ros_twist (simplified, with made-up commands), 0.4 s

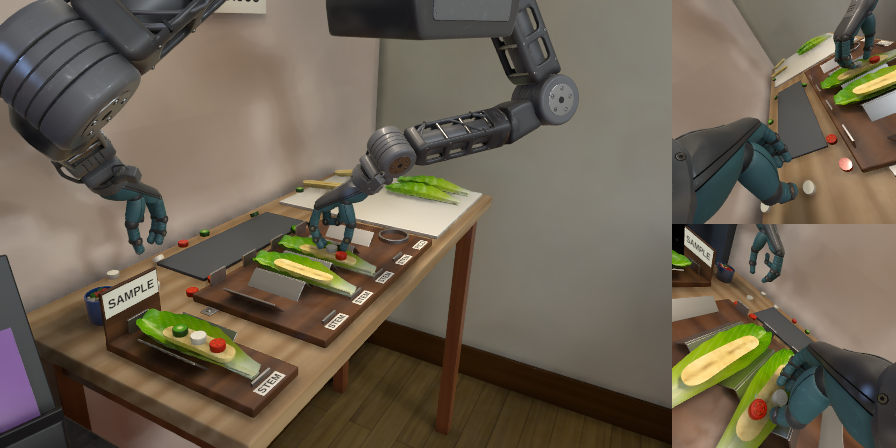R 173 -15 55, 1 0 -100, 95 31 1, 30, tips 15 24 125, 24 69 125, 6 70 126, -10 41 66. L 372 272 95, -1 0 -100, -39 92 0, 30, tips 15 -24 125, 24 -69 126, 7 -70 126, -10 -40 66. Base. Camera -430 745 479, 57 -73 -37, -78 -62 2

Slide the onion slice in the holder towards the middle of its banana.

right_twist: {linear: {x: -0.001, y: -0.001, z: -0.007}, angular: {x: 0.00, y: 0.00, z: 0.00}}
right_gripper: {position: 0.029}
right_thumb: {thumb_x: 0.000, thumb_y: 0.009, thumb_z: 0.000}
right_index: {index_x: 0.000, index_y: -0.006, index_z: 0.002}
right_middle: {middle_x: 0.000, middle_y: -0.007, middle_z: 0.000}
right_ring: {ring_x: 0.000, ring_y: 0.000, ring_z: 0.000}
left_twist: {linear: {x: 0.000, y: 0.000, z: 0.000}, angular: {x: 0.00, y: 0.00, z: 0.00}}
left_gripper: {position: 0.030}
left_thumb: {thumb_x: 0.000, thumb_y: 0.000, thumb_z: 0.000}
left_index: {index_x: 0.000, index_y: 0.000, index_z: 0.000}
left_middle: {middle_x: 0.000, middle_y: 0.000, middle_z: 0.000}
left_ring: {ring_x: 0.000, ring_y: 0.000, ring_z: 0.000}
cmd_vel: {linear: {x: 0.000, y: 0.000}, angular: {z: 0.000}}
